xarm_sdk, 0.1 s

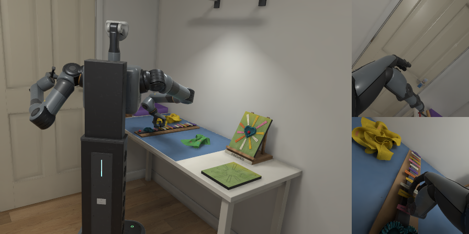R 545 -228 33, 0 -2 -100, 47 -88 2, 0, tips 17 36 107, 25 59 109, 6 44 67, -13 40 59. L 365 422 381, 91 -40 -12, -41 -90 -11, 96, tips 17 13 122, 29 -106 123, 6 -107 125, -18 -107 121. Camera -1472 -352 683, 96 0 -27, 3 -100 8
right.set_servo_cartesian([545.4, -228.3, 32.8, 179.0, 0.5, 27.9])
right.set_gripper_position(0)
right.move_thumb(17.4, 35.9, 107.4)
right.move_index(25.1, 59.2, 108.6)
right.move_middle(5.6, 44.4, 66.6)
right.move_ring(-13.3, 40.3, 58.8)
left.set_servo_cartesian([365.1, 421.9, 380.7, -137.8, -80.9, -66.3])
left.set_gripper_position(850)
left.move_thumb(16.8, 12.6, 122.0)
left.move_index(29.1, -106.0, 123.5)
left.move_middle(5.6, -106.9, 124.6)
left.move_ring(-18.0, -107.0, 121.0)

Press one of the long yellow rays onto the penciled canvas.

right.set_servo_cartesian([544.4, -245.3, 44.7, 178.4, -0.3, 24.9])
right.move_thumb(18.4, 41.7, 105.0)
right.move_index(25.1, 54.3, 106.2)
right.move_middle(5.6, 44.4, 64.5)
right.move_ring(-13.3, 41.3, 57.5)
left.set_servo_cartesian([364.9, 421.7, 380.8, -137.7, -80.9, -66.3])
